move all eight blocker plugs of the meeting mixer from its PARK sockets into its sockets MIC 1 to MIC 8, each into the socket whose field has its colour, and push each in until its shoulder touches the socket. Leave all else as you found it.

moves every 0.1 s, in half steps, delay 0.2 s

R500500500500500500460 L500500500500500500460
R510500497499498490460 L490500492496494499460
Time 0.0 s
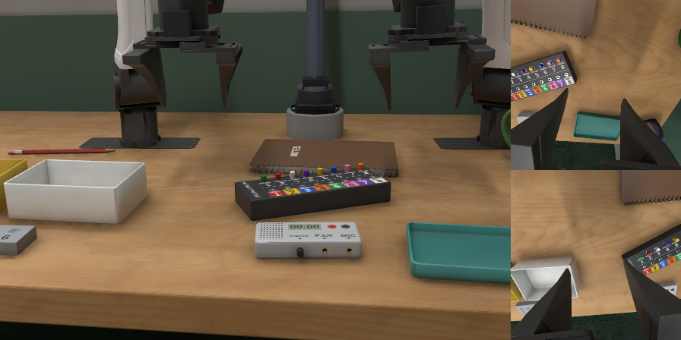C518 R483540437500600502600500493075 L553540426500600501599500490075

R525500491500492475460 L473502482491484498460
R538504486500488463460 L454504475485474498472
R542510479502486452465 L434504470481470499500
R545514476503486448500 L421508469481468499500
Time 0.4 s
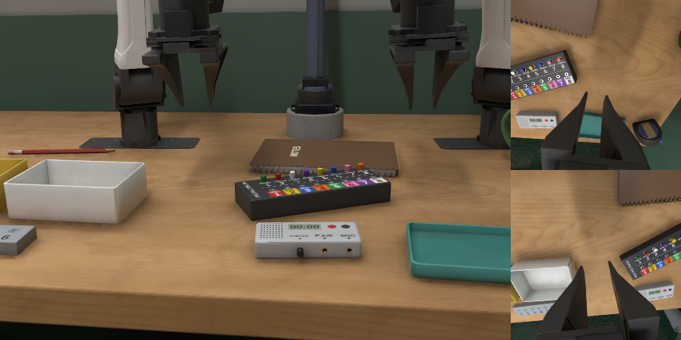C518 R484540436504600502600496494035 L552540426500600500600500492015

R549518473502484446500 L413512469481466499500
R550522470504482443500 L411516470482464501500
R550524468504482443500 L408518473482464501500
R545526465501482442500 L408522479482464501500
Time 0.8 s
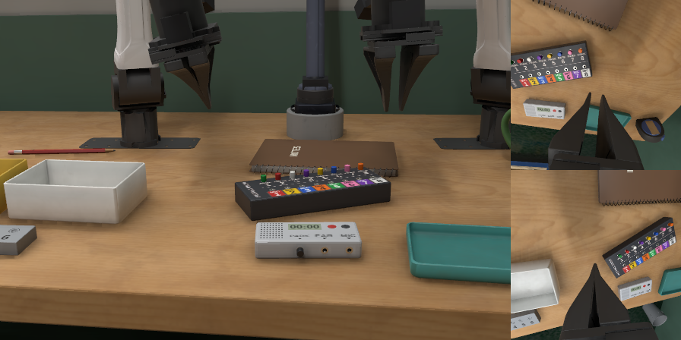C518 R489540433525597503597475498000 L542540424501600493600499504015

R538528463501484442500 L408526481482464501500
R536530464501486442500 L407530485484464500500
R535532462501486440500 L410534487484464502500
R533536462501488442500 L412538488486466502500
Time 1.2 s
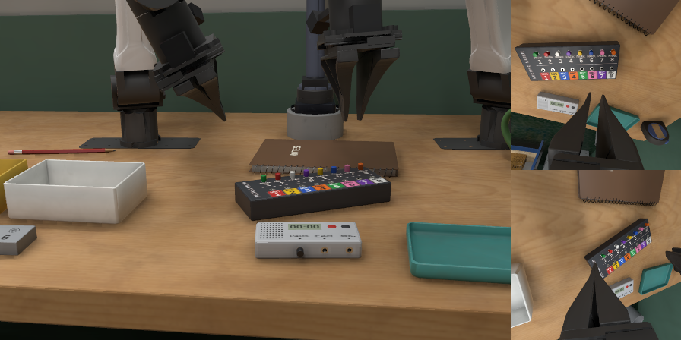C518 R494544428546588506588453503000 L529543423502599486599501516015

R528540464501490442500 L414540490486468502500
R522544467503492448500 L419542492488472501500
R515544471502496454500 L428542494488476501500
R508540477502498462500 L441538497
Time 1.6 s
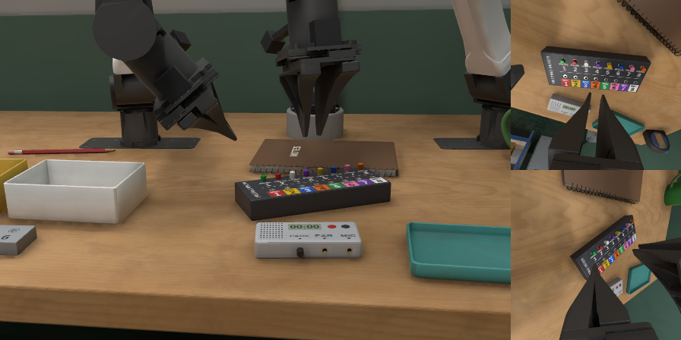C518 R497548423565575509575434506000 L518547423503598482596502529015

R506530484503498470500 L458530497
R504520491 L469520494
L479512491494492502500
hold
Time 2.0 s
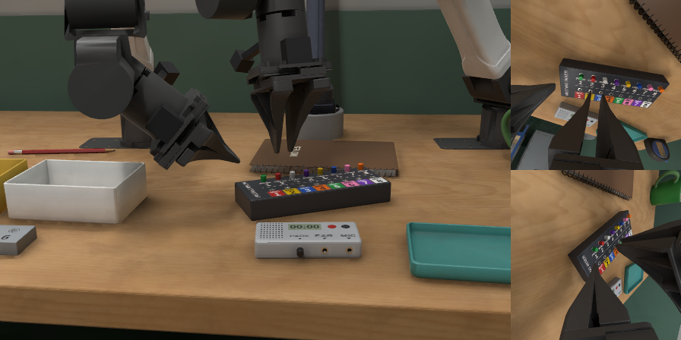C518 R498554420576564511564423505000 L510552424505598480594503535015

L489508490
hold
R509502496496502493500 L488506493495498505500
R521498494489502490500 L484504496495498512500
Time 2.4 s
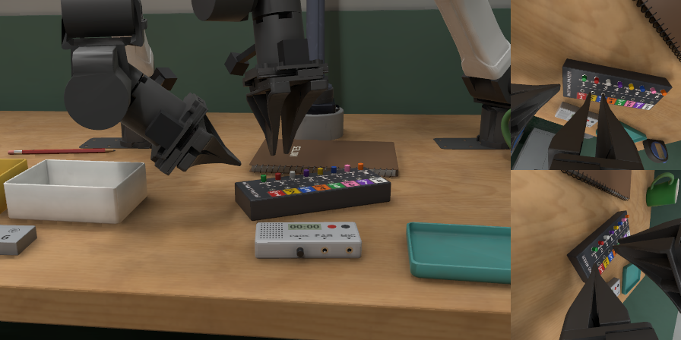C518 R498554419578562512562421505000 L509552424505598479593503537015

R524510498491504490500 L487506499496498516500
R520528505500504492500 L495508505
R518532506505502495500 L496512507500498508500
R516530506507500496500 L491524506501500504500
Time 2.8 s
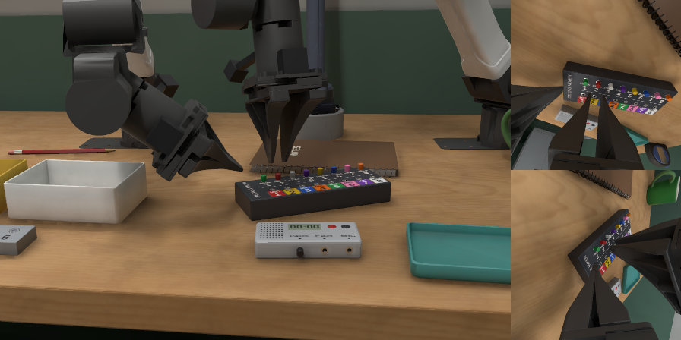C518 R499556420579561510560420506000 L509555424504598479593504537015

R506550507506498507500 L489534507502500499500
R489582511504496522500 L494538508503500497500
R466610513500492537500 L498536509505498495500
R446632514495490551500 L498534507
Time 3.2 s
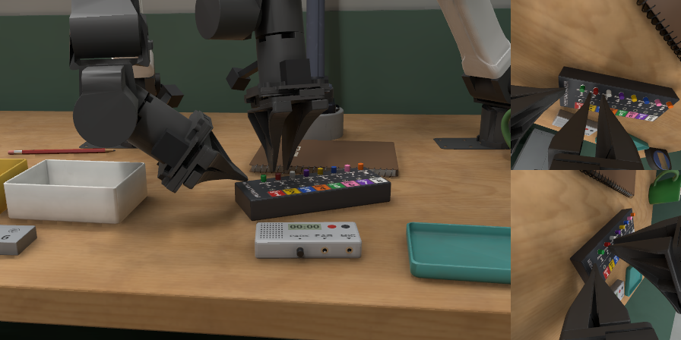C518 R500560420579560510560420505000 L509558424503598479593505537015

R438646514494488557500 L500530506
hold
hold
R440642514 L497518505503500497485
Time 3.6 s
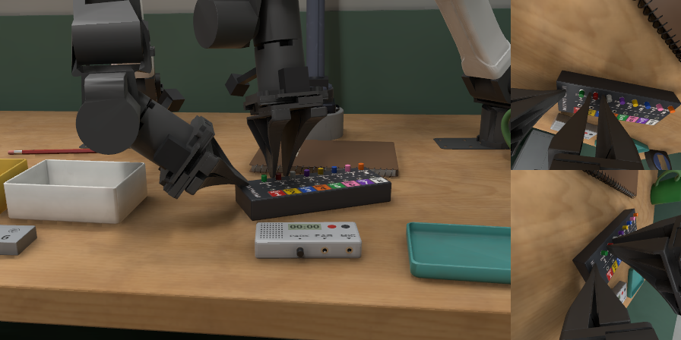C518 R500561420578561511561421505000 L509560425504598480593504537015

hold
R440642514494488555500 L500518506503500497500
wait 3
L493488498499500504500
L487458491494500510500
L480426487490500517500
L475400482485500521500
L477398485487500520500
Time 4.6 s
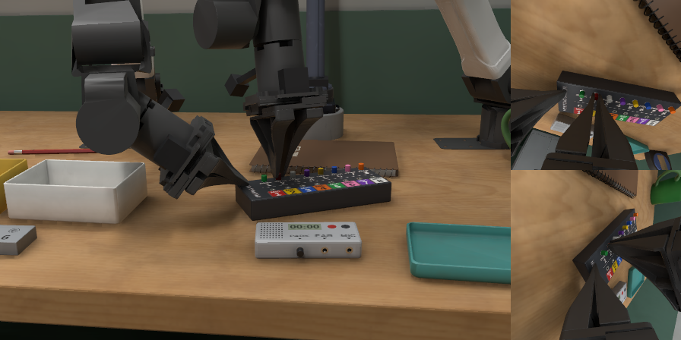C518 R500562420578562511561421505000 L509560425504598479593504537006

L482410486490500515500
L487444468496502509500
L494488452502502499500
L502520452
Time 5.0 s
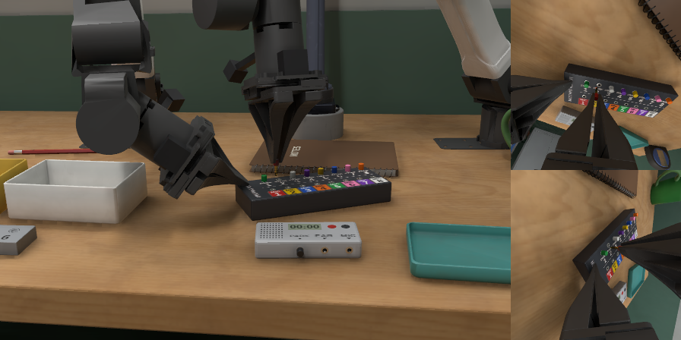C518 R500562420578562511561421505000 L508553423501597477592508538006

L505542455
L512550474
L510536491510504489500
L508522498
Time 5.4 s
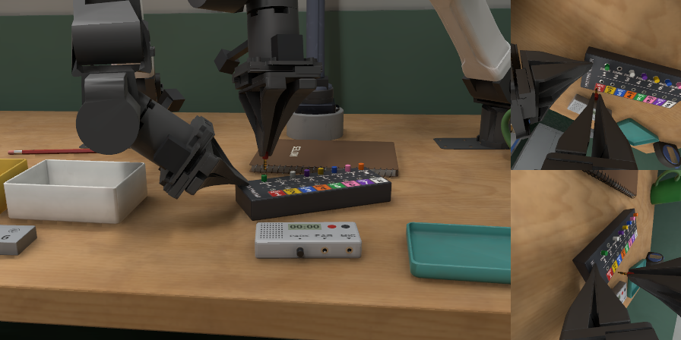C518 R500562420578562511561421505000 L506552415500597476592510538006

L502516499505502495500
L502518499505502497500
hold
hold
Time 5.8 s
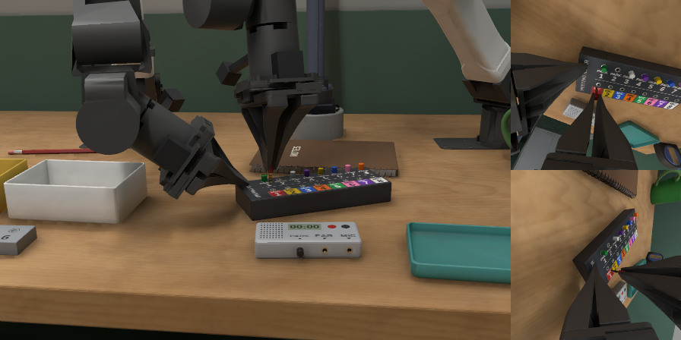C518 R500562420578562511561421505000 L507554415502598478593506537006

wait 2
L503506497501506496500
L505500495497508495500
L505498495
hold
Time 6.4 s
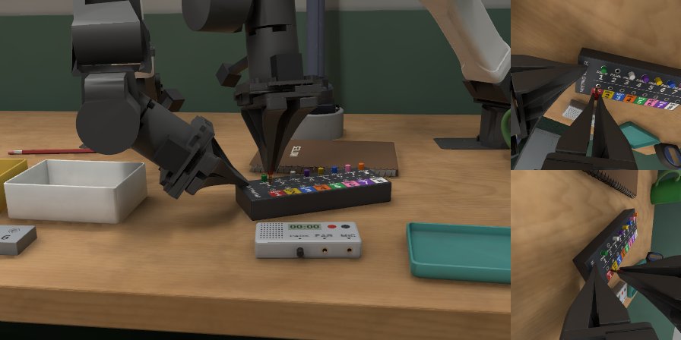C518 R500562420578562511561421505000 L507555415503598479593506537006

hold
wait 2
L501514498501502496500
L502528499502502493500
L504536499504502493500
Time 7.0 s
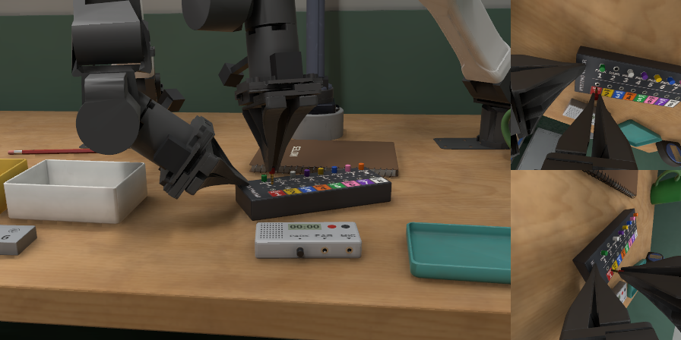C518 R500562420578562511561421505000 L507555415503597478594505535006

L506544500506502490500
L512556507508502492500
L516566512513502493500
L524576519514502490500
L531584523517502485500
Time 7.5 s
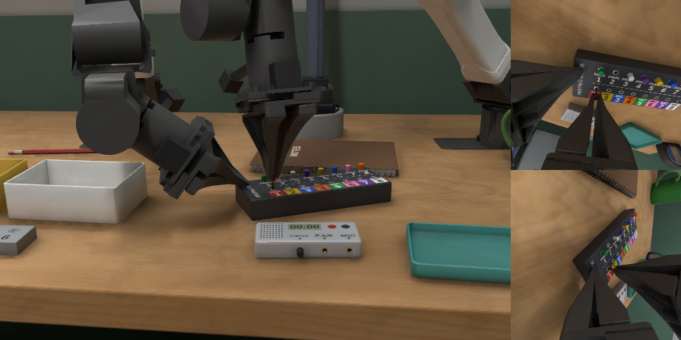C518 R500562420578562511561421505000 L507557415505598479594503535006

L533584524518500483500
L533584524
hold
L533576524
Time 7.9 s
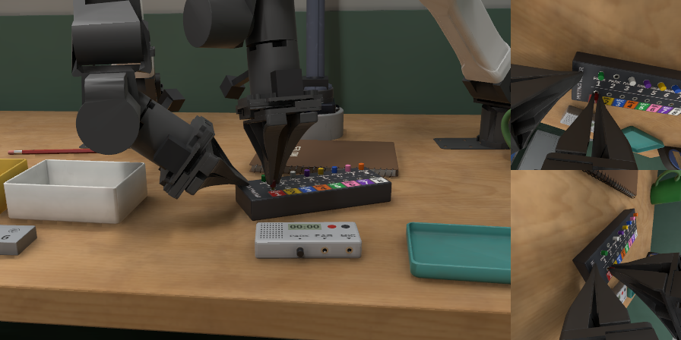C518 R500562420578562511561421505000 L507559415503598479594504535006

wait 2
L522544513511500489500
L511516503505500495510
L509510502503500495500
L506508500
L506508500
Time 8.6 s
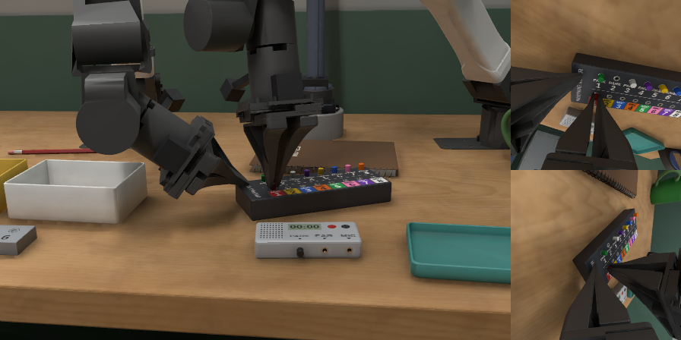C518 R500562420578562511561421505000 L507560415503598479594504535012

L506504500501500498500
L501476498497500505500
L496448499492500510500
L489442520490496511500
L482446542490494509500
L484458550491492506500
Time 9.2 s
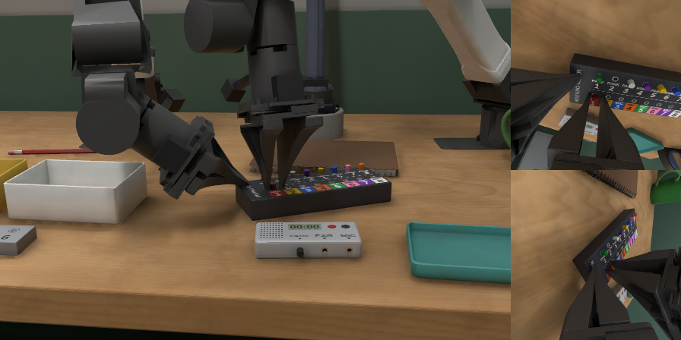C518 R500562420578561511561421505000 L507559415503598479594504535016

L488484549496494501500
L496522538502494493500
L506548521505494488500
L509554510505496486500
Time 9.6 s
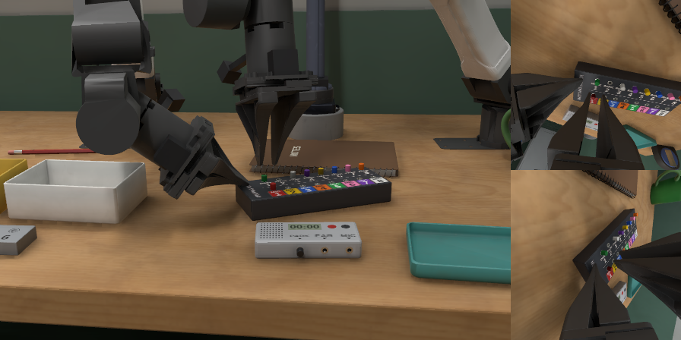C518 R500562420578561511561421505000 L505555422501597477593507535016

L510556508
L512554505505498486500
hold
hold
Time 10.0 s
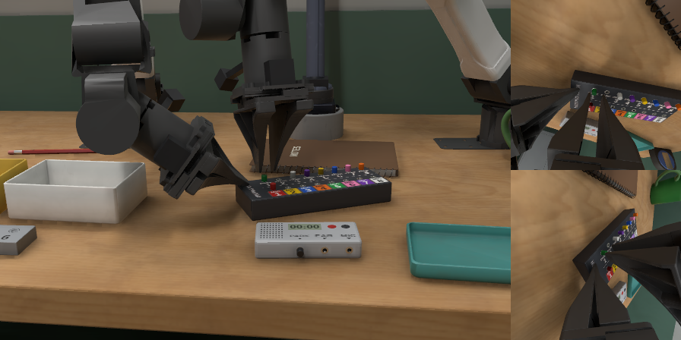C518 R500562420578561511561421505000 L505558424504598479593504536016

hold
L501510496499486498500
L494500491495476503500
L494498491495474503500
hold
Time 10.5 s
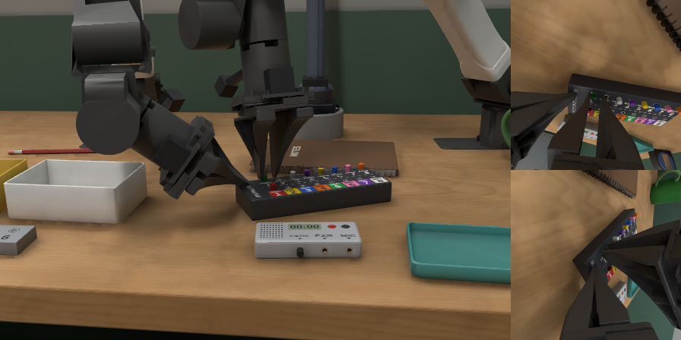C518 R500562420578561511561421505000 L505560424505598479593503537016

L497498495
hold
hold
L499498496498496499484
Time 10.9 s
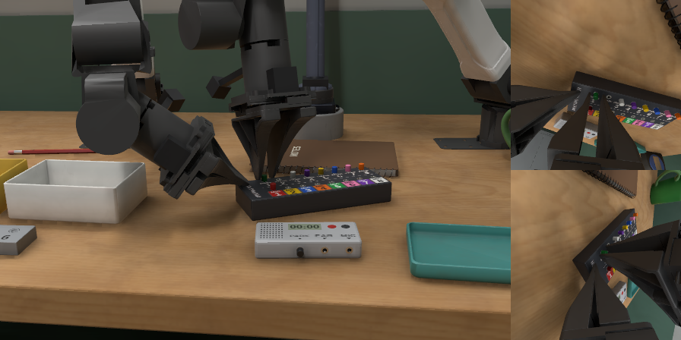C518 R500562420578561511561421505000 L505560423505597478589505545016

hold
hold
hold
hold
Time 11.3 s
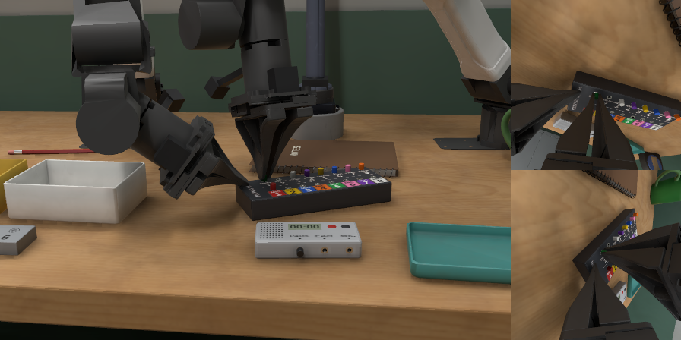C518 R500562420578561511561421505000 L505560423506597478588505547006

hold
L487456491492498508500
L479420485488498516500
L480416487489500513500
L487422489490500511500
L506434484491504513500
L534458481493506512500
L573480485
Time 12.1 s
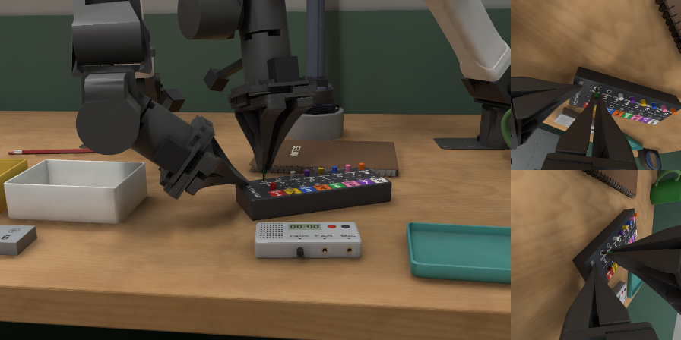C518 R500562420578561511561421505000 L504555422504597477588507547006

L593490486499504504500
L593490486497502505500
L578488492495502505500
L552486501495504505500
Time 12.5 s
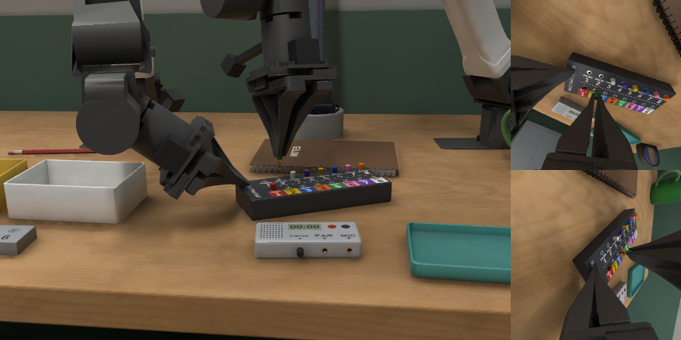C518 R500562420578561511561421505000 L512552421503597477588508546006

L530490504
L515508500501504502500
L508524498504502499500
L506530498505502497500
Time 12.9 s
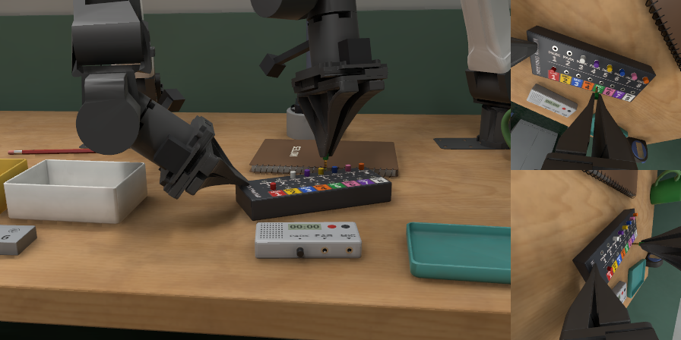C518 R500562420578561511561421505000 L524552421504597477588507547006

L506532498
hold
hold
hold
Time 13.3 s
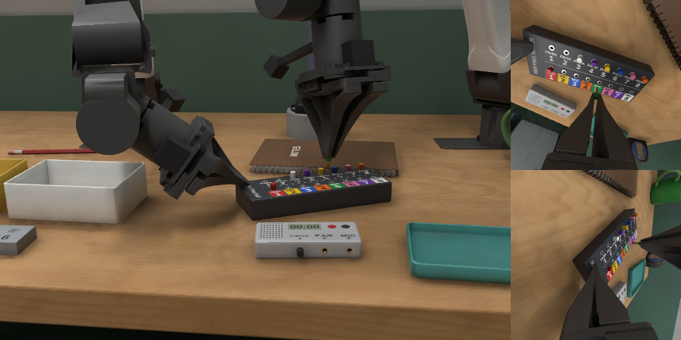C518 R500562420578561511561421505000 L524553420504597477588507547006

hold
hold
L505510497501502496500
L507502494497502495500
L508500492
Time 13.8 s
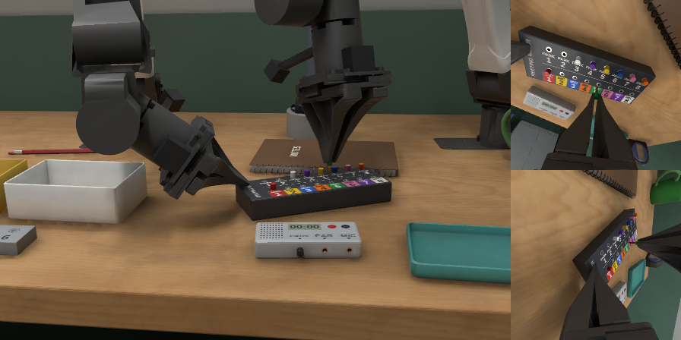C518 R500562420578561511561421505000 L525555421504597477588507546006

hold
L507500494497502495500
L505500495
hold
hold
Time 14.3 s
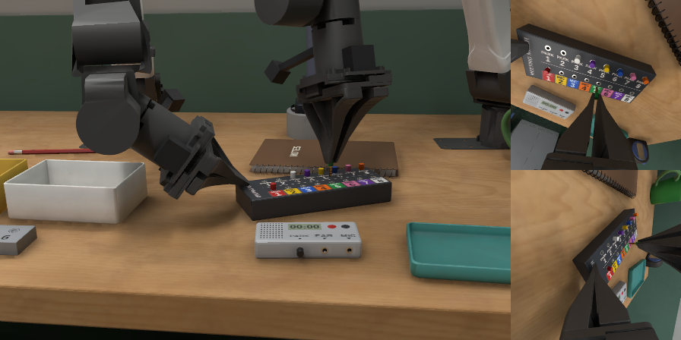C518 R500562420578561511561421505000 L525555420505597476588507546006

L502510501503504497500
L502520506507506496500
L502530508509506494500
L503538510511504493500
L509550512513504493500
